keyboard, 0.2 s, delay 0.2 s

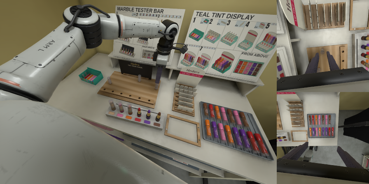R 438 204 86, 0 100 0, 88 0 -47, 128. L 118 386 436, -1 100 -1, -25 -1 -97, 34. Base. Head 28 49. Camera 1335, 0 76 65, 100 0 0

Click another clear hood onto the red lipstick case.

-
